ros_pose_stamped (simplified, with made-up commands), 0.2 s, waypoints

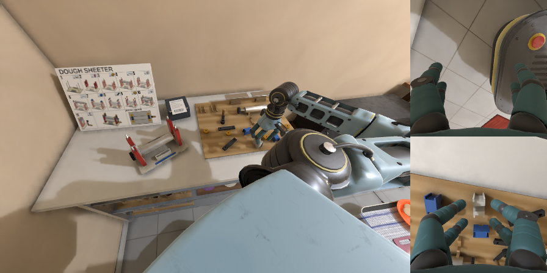R 200 -501 871, 0 0 -100, 40 92 0, 38, tips 19 -27 131, 19 27 131, -19 27 131, -19 -27 131. L 92 290 374, 0 0 -100, 0 -100 0, 112, tips 19 66 131, 19 -66 131, -19 -66 131, -19 66 131. Base. Head -44 52. Camera 104 -54 1355, 45 -43 -78, -70 -72 0
right_pose: {position: {x: 0.1999, y: -0.5009, z: 0.8712}, orientation: {x: 0.204, y: 0.979, z: 0.002, w: 0.002}}
right_gripper: {position: 0.0383}
right_thumb: {thumb_x: 0.0186, thumb_y: -0.0275, thumb_z: 0.1310}
right_index: {index_x: 0.0186, index_y: 0.0270, index_z: 0.1310}
right_middle: {middle_x: -0.0186, middle_y: 0.0267, middle_z: 0.1311}
right_ring: {ring_x: -0.0186, ring_y: -0.0271, ring_z: 0.1309}
left_pose: {position: {x: 0.0920, y: 0.2901, z: 0.3738}, orientation: {x: -1.000, y: 0.001, z: 0.001, w: 0.001}}
left_gripper: {position: 0.1117}
left_thumb: {thumb_x: 0.0186, thumb_y: 0.0661, thumb_z: 0.1310}
left_index: {index_x: 0.0186, index_y: -0.0661, index_z: 0.1310}
left_middle: {middle_x: -0.0186, middle_y: -0.0661, middle_z: 0.1310}
left_ring: {ring_x: -0.0186, ring_y: 0.0661, ring_z: 0.1310}
base: {forward: 0.0000, left: 0.0000, turn_left: 0.000}
head: {pan: -0.774, tilt: 0.899}

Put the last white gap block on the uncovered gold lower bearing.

right_pose: {position: {x: 0.2007, y: -0.5009, z: 0.8488}, orientation: {x: 0.205, y: 0.979, z: 0.002, w: 0.002}}
right_gripper: {position: 0.0358}
right_thumb: {thumb_x: 0.0186, thumb_y: -0.0250, thumb_z: 0.1310}
right_index: {index_x: 0.0186, index_y: 0.0246, index_z: 0.1310}
right_middle: {middle_x: -0.0186, middle_y: 0.0243, middle_z: 0.1311}
right_ring: {ring_x: -0.0186, ring_y: -0.0247, ring_z: 0.1309}
left_pose: {position: {x: 0.0921, y: 0.2901, z: 0.3738}, orientation: {x: -1.000, y: 0.001, z: 0.001, w: 0.001}}
base: {forward: -0.0001, left: 0.0001, turn_left: 0.000}
